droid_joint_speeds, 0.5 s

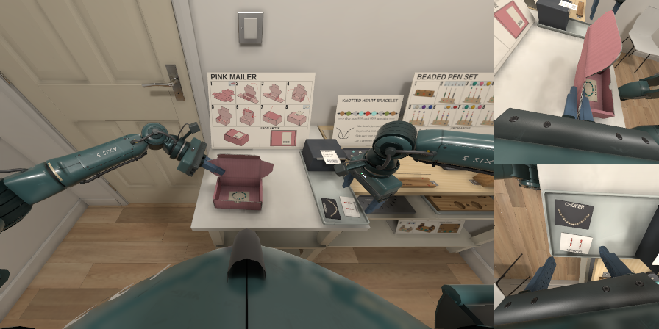R joints 105 68 -118 120 -97 81 -53, 379 -325 64, 1 -13 -99, 96 26 -2, 82. L joints 63 48 -74 94 -60 57 -65, 466 84 82, -6 -81 -59, -100 6 3, 2. Torso joints 347. Base. Head 0 46. Camera 110 0 476, 70 0 -72, 0 -100 0

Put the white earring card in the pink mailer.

[-0.07, -0.06, 0.05, -0.08, 0.06, 0.05, 0.67, 0.25, 0.00, 0.00, 0.00, 0.00, 0.00, 0.00, 0.00, 1.00, 0.000, 0.000, 0.000, 0.000, 0.00, 0.00]
